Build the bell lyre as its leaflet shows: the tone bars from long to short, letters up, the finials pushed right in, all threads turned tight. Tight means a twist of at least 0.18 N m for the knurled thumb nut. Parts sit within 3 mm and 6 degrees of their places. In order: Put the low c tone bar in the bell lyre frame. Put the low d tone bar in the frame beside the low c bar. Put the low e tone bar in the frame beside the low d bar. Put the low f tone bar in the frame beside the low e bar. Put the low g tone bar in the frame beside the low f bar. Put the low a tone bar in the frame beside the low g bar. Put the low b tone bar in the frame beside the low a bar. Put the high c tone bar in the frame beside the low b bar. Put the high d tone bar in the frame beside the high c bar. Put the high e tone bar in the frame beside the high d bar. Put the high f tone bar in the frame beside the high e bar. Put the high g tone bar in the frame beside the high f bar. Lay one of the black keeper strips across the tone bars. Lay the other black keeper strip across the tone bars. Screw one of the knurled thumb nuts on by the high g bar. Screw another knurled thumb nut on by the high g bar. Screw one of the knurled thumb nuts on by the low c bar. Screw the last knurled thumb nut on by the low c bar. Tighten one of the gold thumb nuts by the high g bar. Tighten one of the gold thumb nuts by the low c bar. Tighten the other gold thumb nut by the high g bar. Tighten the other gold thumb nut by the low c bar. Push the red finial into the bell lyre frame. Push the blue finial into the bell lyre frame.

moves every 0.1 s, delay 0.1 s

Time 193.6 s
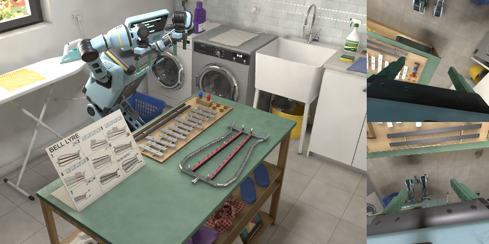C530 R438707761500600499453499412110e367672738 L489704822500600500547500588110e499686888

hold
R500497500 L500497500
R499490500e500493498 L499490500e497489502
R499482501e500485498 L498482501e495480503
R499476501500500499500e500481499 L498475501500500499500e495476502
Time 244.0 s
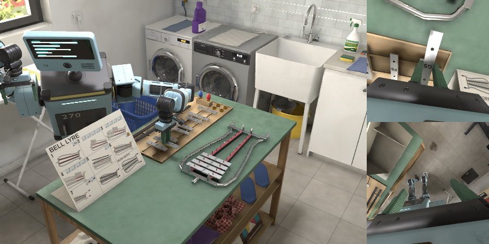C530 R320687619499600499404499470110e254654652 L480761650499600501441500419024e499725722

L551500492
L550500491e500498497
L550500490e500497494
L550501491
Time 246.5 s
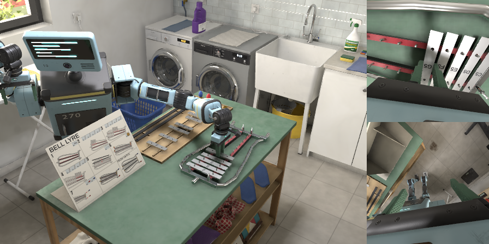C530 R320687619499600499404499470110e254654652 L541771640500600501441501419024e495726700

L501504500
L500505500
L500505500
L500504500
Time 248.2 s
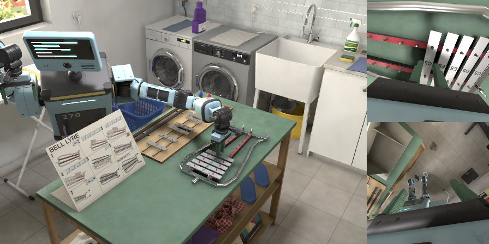C530 R320687619499600500404499470110e254654652 L541767641500600501441501419027e495725700

L495480524
L491488540499499500500
L489496552
L488499556500500500500
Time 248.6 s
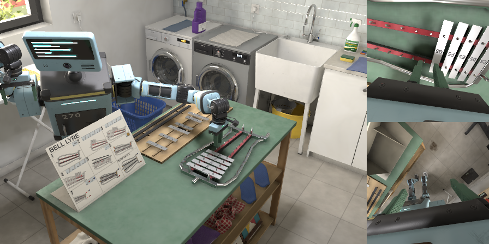C530 R320687619499600500404499470110e254654652 L538761656501600500442500419027e499723720

L487500555
L486500555
L487500556
L487500556e483475555
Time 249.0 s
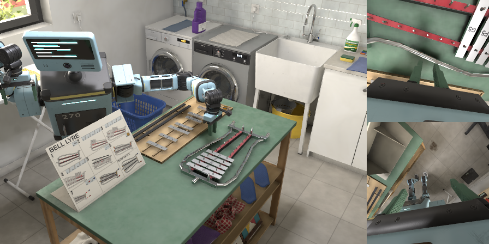C530 R320687619499600500404499470110e254654652 L532761680501600500441501419027e495713747

L487500556e479477551
L488500555
L488500555
L487500554
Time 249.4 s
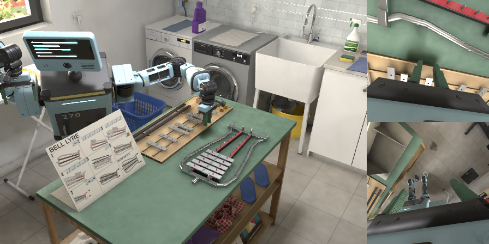C530 R320687619499600500404499470110e254654652 L526761704501600500441501419027e485703768

L487500555e467486540
L488500555500500500500e465492538
L488503554
L488508553
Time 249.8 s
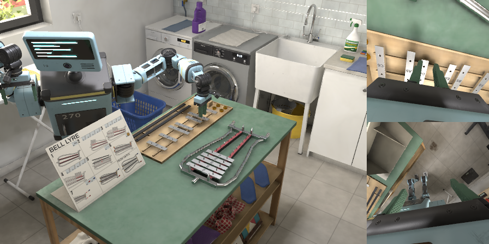C530 R320687619499600500404499470110e254654652 L521762727501600500442500419027e469698784

L491513544
L494517530500500500500e482504515
L497514515
L499507505
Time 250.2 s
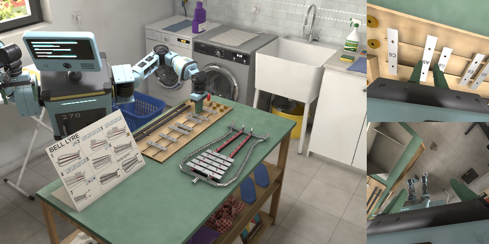C530 R320686619499600499404499470110e254654652 L517768741501600499442500419027e461698791

hold
hold
hold
L499504501500500500511
L498509502
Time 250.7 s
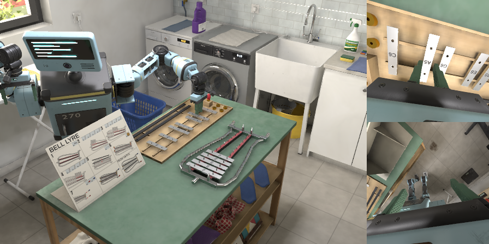C530 R320687619499600499404499470110e254654652 L517769741501600500441500419027e461699791

L499512502
L500512501
L500510500
L500506500
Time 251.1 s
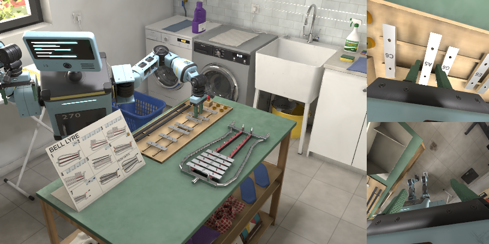C530 R320687619499600499404499470110e254654652 L517774742500600500441500419038e461699791

L500503500
L500501500501501500500
hold
L500500500500500500500
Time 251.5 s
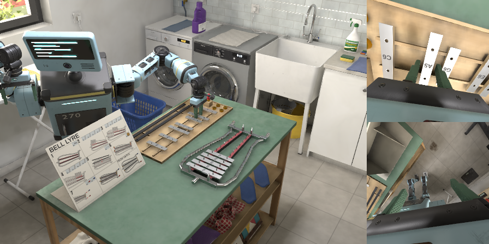C530 R320687619499600499404499470110e254654652 L517775742500600500441500419038e461699791

L500500500500500500462
hold
hold
hold
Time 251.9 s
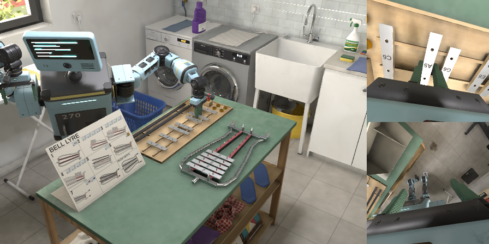C530 R320687619499600499404499470110e254654652 L517775742500600500441501419024e461699791

L500499500
L500493500
L500485499
L502473493e500497499
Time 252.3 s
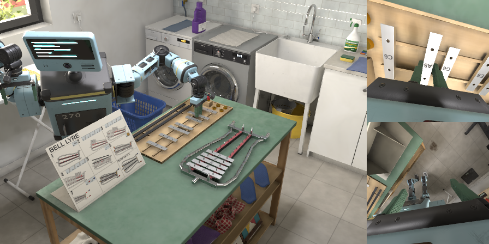C530 R320687619499600499404499470110e254654652 L517773742500600501441501419024e461699791

L504466485
L509473471
L512486459499500501500
L514495453e533506473
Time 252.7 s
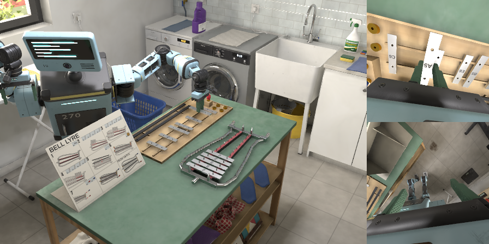C530 R320686619499600499404499470110e254654652 L520761731500600500441500419024e468697785

L515499451e534510470
L515500451e533512467
L514500452
L514500452
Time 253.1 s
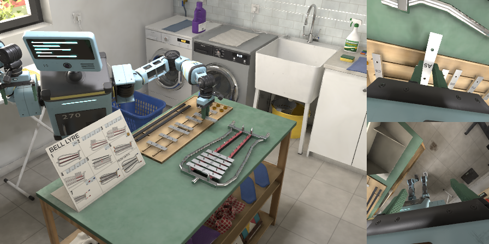C530 R320687619499600499404499470110e254654652 L526760712500600500441500419024e479700775

L514500452
L514501452
L514501452500499500500
L515500452
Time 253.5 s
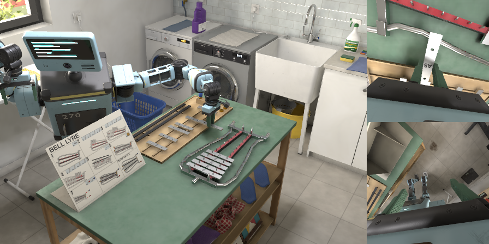C530 R320686619499600499404499470110e254654652 L534760689500600500441500419024e493710753

L515500451
L514500451
L514500452
L515500452e502516442
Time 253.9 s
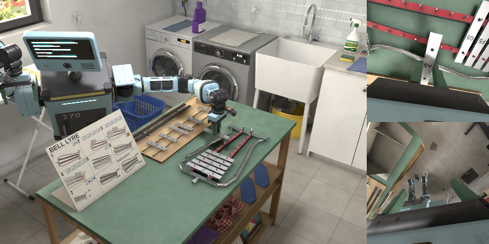C530 R320687619499600499404499470110e254654652 L539761670499600500442499419024e498719736

L515501452e498507440
L513505457
L511511465
L507513480
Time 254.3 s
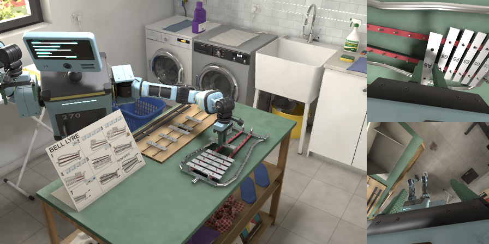C530 R320687619499600499404499470110e254654652 L545763651499600500442499419024e498724710

L503511493
L502506501
L501502501
hold
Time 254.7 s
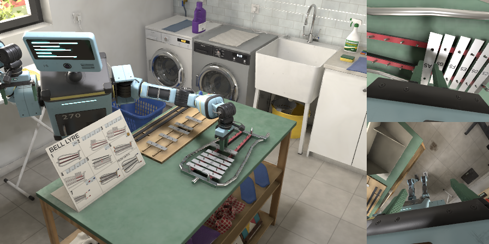C530 R320686619499600499404499470110e254654652 L547767647500600500442500419024e496725704

hold
hold
L500501500
L500503500
L500505500
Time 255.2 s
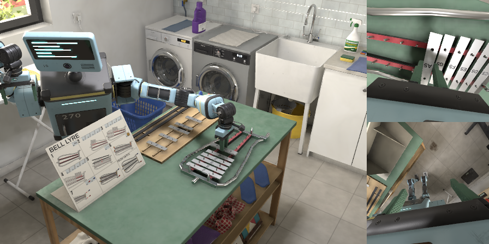C530 R320687619499600499404499470110e254654652 L547767647500600500441500419024e496725704

L500505500
L500505501
L500505501
L500505501
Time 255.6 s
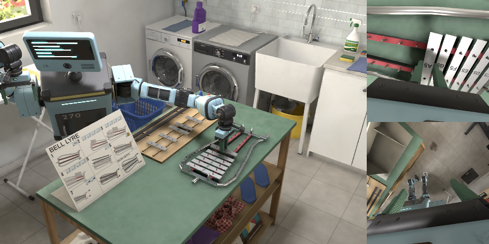C530 R320687619499600499404499470110e254654652 L547769647500600500441500419024e496726705

L500505500
L501505500
L500505500
L500504500
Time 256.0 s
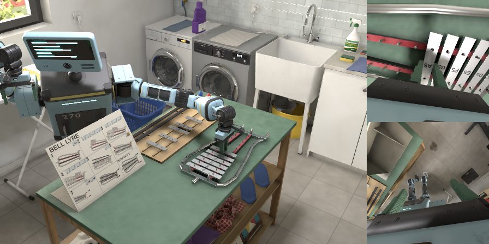C530 R320687619499600499404499470110e254654652 L547772648500600500441500419024e496727705

L500503500
hold
hold
L500500500
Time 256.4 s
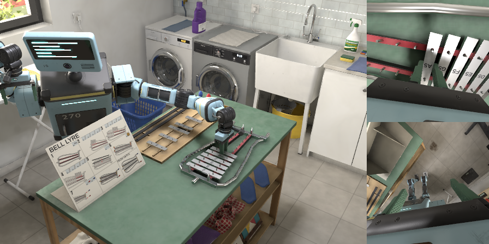C530 R320687619499600499404499470110e254654652 L547773647500600500441500419024e496727705

hold
L500500500500500500510
L500500500500500500503
hold
L499499499
L500496500
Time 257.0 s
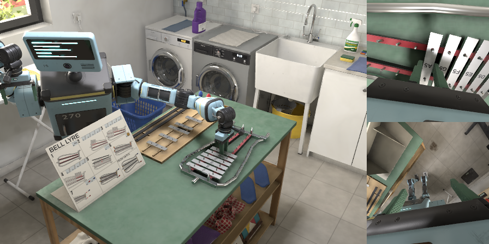C530 R320687619499600499404499470110e254654652 L547773648500600500441500419027e496727705

L500494500
L500492500
L500490500
L499487501
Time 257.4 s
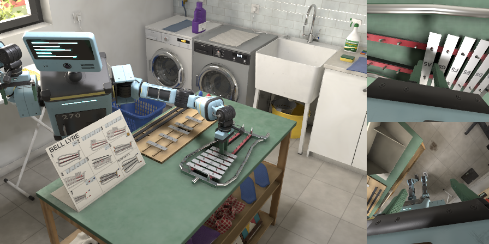C530 R320687619499600499404499470110e254654652 L547770647500600500441500419027e496727705

L495483505
L489480512
L479485522
L470493530
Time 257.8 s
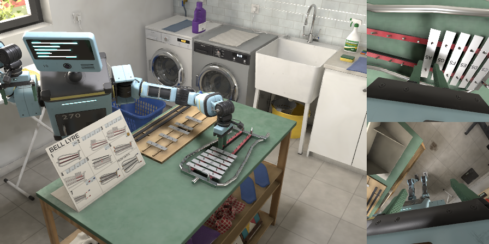C530 R320687619499600500404499470110e254654652 L543762651500600500441500419027e498725714

L466498534
L465499534
L465499534
L465500534
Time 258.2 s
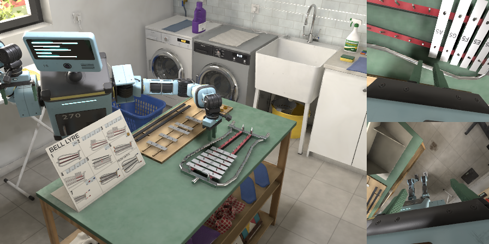C530 R320687619499600500404499470110e254654652 L530761663501600500441501419027e498721732

L465500534
L465500534
L465500534
L465500533e481478539
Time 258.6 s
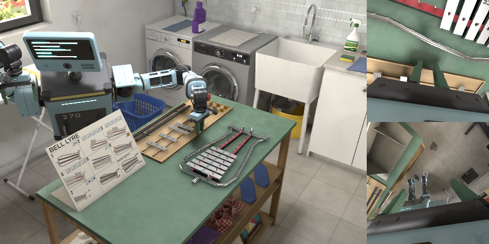C530 R320687619499600500404499470110e254654652 L513761680501600500441501419027e492707756

L465501534e479481537
L466501534500501501500e477482535
L466505533e475482534
L468511531e476486529
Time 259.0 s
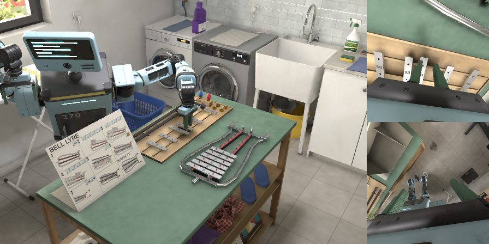C530 R320687619499600500404499470110e254654652 L498762694501600500441500420027e482699771

L476515524e481491521
L485516515e489495511
L492510507e495498505
L498503502
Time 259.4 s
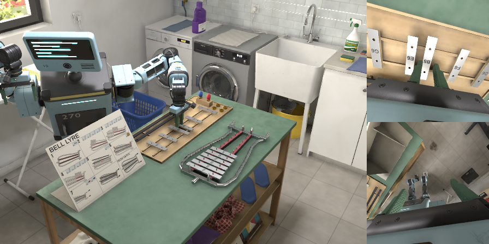C530 R320686619499600499404499470110e254654652 L488768703500600500441500419027e476696777

hold
hold
L501505500500500500511
L502511500
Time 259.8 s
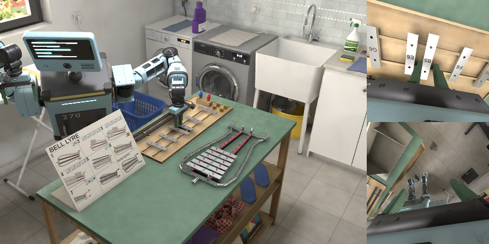C530 R320686619499600499404499470110e254654652 L488769703500600500441500419029e476697777

L501514500
L500513499
L500509500
L500506500
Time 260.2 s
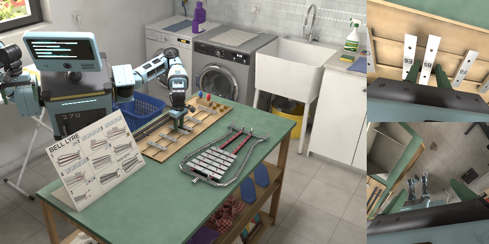C530 R320687619499600499404499470110e254654652 L489774703500600500441500419038e477697776

hold
hold
hold
L500500500500499500462
hold
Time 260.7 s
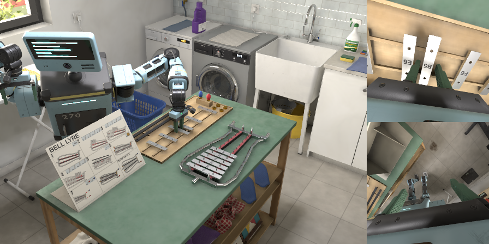C530 R320687619499600499404499470110e254654652 L489775703500600500441500419038e478697775

hold
hold
hold
hold
L500496500
